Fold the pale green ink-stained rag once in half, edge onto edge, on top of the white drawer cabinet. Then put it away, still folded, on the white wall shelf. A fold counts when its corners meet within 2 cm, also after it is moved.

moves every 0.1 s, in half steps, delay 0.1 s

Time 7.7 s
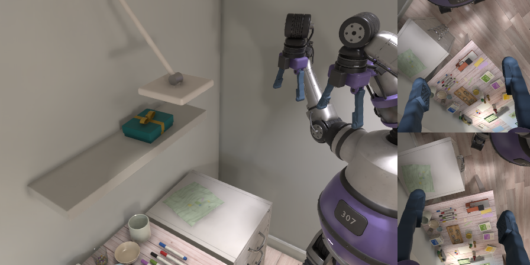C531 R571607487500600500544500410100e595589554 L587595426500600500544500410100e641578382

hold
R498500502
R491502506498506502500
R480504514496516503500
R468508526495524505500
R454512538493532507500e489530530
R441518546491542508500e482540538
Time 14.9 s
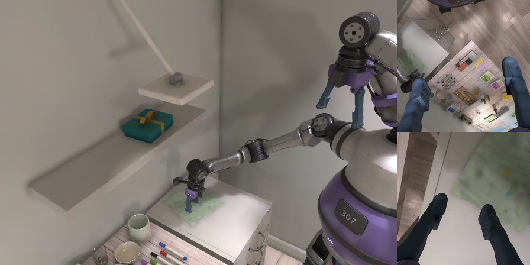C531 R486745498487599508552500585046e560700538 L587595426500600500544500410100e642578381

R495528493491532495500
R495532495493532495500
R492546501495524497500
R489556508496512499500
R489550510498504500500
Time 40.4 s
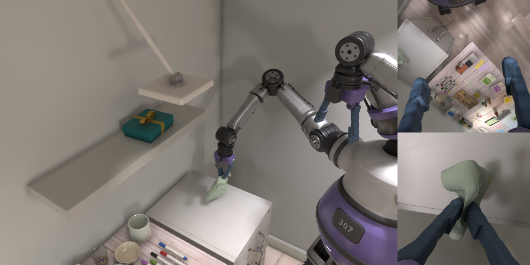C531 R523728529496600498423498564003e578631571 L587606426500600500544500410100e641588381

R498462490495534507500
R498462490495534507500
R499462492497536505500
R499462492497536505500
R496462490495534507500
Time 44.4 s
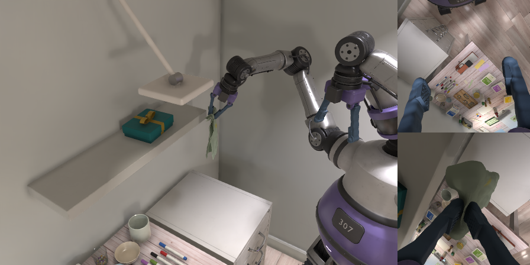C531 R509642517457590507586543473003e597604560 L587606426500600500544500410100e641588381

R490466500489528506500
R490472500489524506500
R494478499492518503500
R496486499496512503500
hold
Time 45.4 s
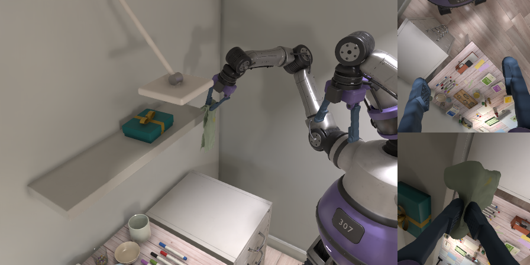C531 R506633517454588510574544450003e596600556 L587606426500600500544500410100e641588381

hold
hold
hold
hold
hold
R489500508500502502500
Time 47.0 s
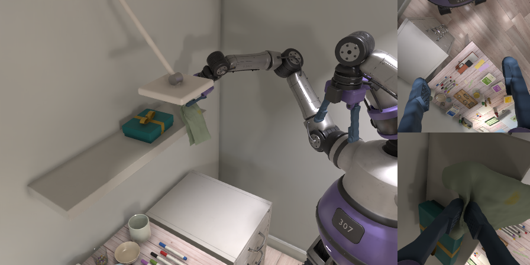C531 R482637534442580518567559455003e587604555 L587606426500600500544500410100e642588381

R451518533508500511500e476518504
R453520532508502511500
R455520532508502513500
R456518530506500511500
R460516527505500507500
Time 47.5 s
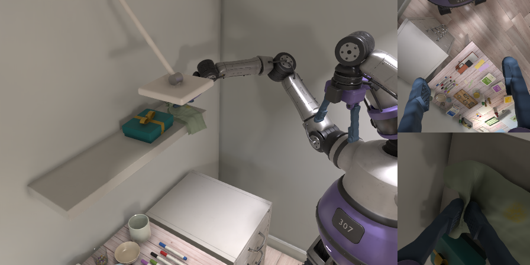C531 R469642543434572524560569459003e581608556 L587606426500600500544500410100e642588381

R464516524
R471514521
R477512518500500502500
R480510514
R487504508
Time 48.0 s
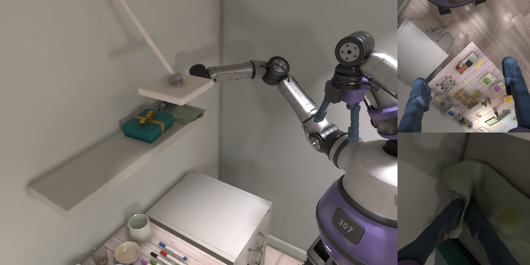C531 R459646550432569525558571461003e575612554 L587606426500600500544500410100e641588381

hold
hold
R502500498
R500500500500500500512
R500494500
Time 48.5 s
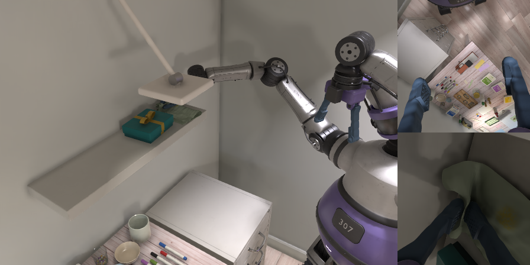C531 R458647551432569525557572461003e573613554 L587606426500600500544500410100e641588381

R500488498500500500527
R504486497
R506486497
R509480494
R514472489
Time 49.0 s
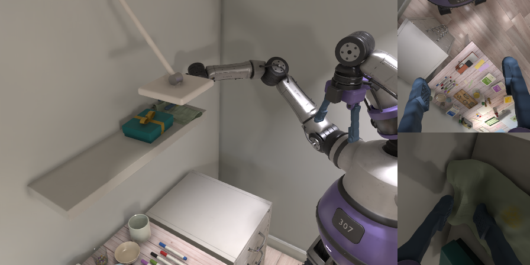C531 R458644550432569525558572461030e574612554 L587606426500600500544500410100e641588381

R524460488
R537452490498500498521
R559452500494500491500
R579456513489500486540
R591460521487500482540
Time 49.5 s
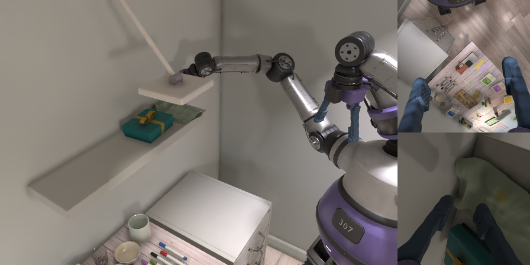C531 R467633548434571524559569459034e581608555 L587606426500600500544500410100e641588381

R596462526486500480536
R591466525488500480500e543506529
R581472521489500482511
R560480516492500487500
R538486512494500491500
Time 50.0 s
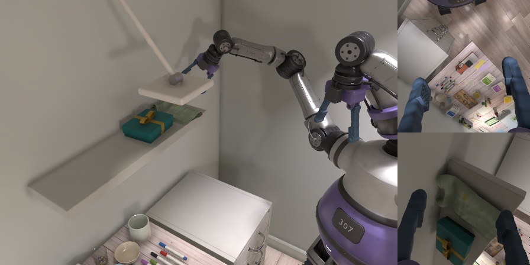C531 R492623554446583515570554453099e593608563 L587606426500600500544500410100e641588381

R519492505
R504498501
hold
hold
R493506493500500498491
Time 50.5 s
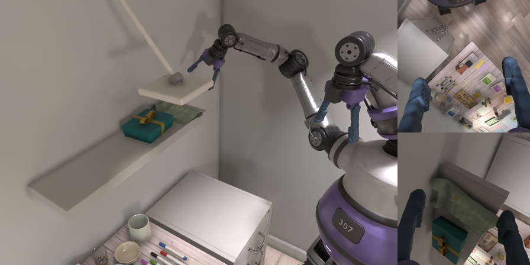C531 R497621556449585513572550451099e596608564 L587606426500600500544500410100e641588381

R483514483497500496467
R469526471495500493500
R457538461494500489460
R447546452492500487460
R442550447490500488460
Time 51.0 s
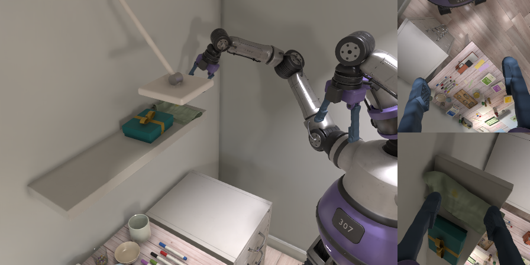C531 R491626550454588510574544450056e589607560 L587606426500600500544500410100e642588381

R442552445490500488465
R446552446492500489483
R459552460495500493500
R476550478
R488544490498500500500
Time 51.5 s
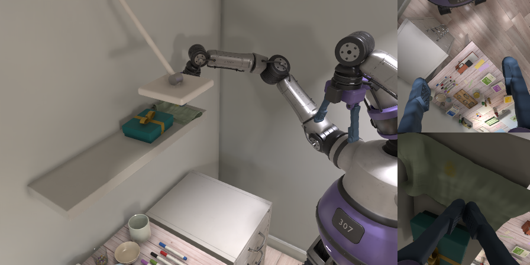C531 R476641536465594504578531447000e572608548 L587606426500600500544500410100e642588381

R495536497
R498526498
R500518498
R500510500
hold
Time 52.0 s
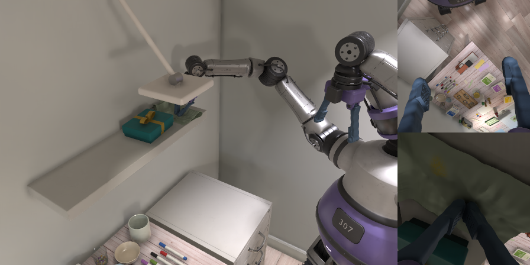C531 R474649534465594503578531446000e571611549 L587606426500600500544500410100e641588381

hold
R504504499
R510504496
R511504494e506504509
R511504492
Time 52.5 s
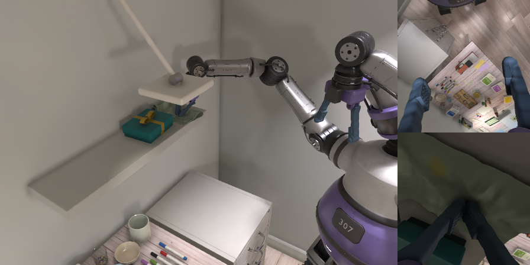C531 R476649534464593503578531446000e572610550 L587606426500600500544500410100e641588381

R511504492
R511504494
hold
R502504500
hold
